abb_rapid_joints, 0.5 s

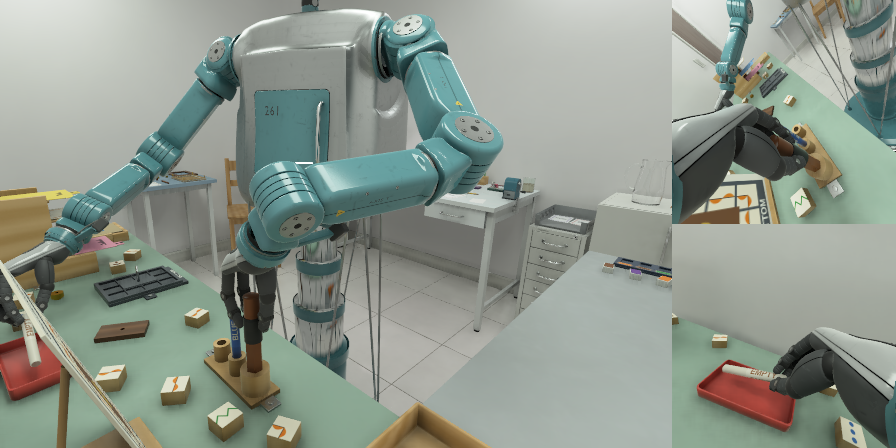R joints 26 34 -43 75 14 -21 69, 568 -236 75, 31 43 -85, 94 -27 20, 8, tips 15 35 125, 21 57 126, 4 59 126. L joints 48 34 -56 76 90 -74 -78, 444 164 127, 1 0 -100, 22 97 0, 19, tips 24 -28 124, 25 -65 126, 5 -60 125. Torso joints 436. Base. Camera 803 512 417, -83 -48 -28, -50 87 1
T_ROB_R: MoveAbsJ [25.9,34.3,-43.1,74.7,14.4,-21.0,68.9], vmax, fine, tool0;
T_ROB_R: g_MoveTo 7.6;
T_ROB_R: Set_thumb [15.2,35.5,125.2];
T_ROB_R: Set_index [21.4,57.0,125.6];
T_ROB_R: Set_middle [4.3,59.1,125.5];
T_ROB_L: MoveAbsJ [47.5,34.3,-56.2,76.1,90.4,-74.3,-77.7], vmax, fine, tool0;
T_ROB_L: g_MoveTo 19.1;
T_ROB_L: Set_thumb [23.9,-28.0,124.4];
T_ROB_L: Set_index [25.2,-64.5,126.2];
T_ROB_L: Set_middle [5.5,-59.6,124.5];
Set_torso [436.4];
Set_base [0.0,0.0,0.0];

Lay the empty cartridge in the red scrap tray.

T_ROB_R: MoveAbsJ [28.0,30.3,-46.2,61.6,15.7,-11.3,66.4], vmax, fine, tool0;
T_ROB_R: g_MoveTo 0.0;
T_ROB_R: Set_thumb [17.7,47.2,121.9];
T_ROB_R: Set_index [20.7,48.3,121.7];
T_ROB_R: Set_middle [4.4,56.6,124.6];
T_ROB_L: MoveAbsJ [47.0,35.3,-55.7,78.3,89.9,-73.8,-74.9], vmax, fine, tool0;
T_ROB_L: g_MoveTo 35.8;
T_ROB_L: Set_thumb [17.6,-21.4,124.4];
T_ROB_L: Set_index [24.6,-71.4,125.7];
T_ROB_L: Set_middle [6.5,-72.1,124.6];
Set_base [0.1,-0.1,0.0];
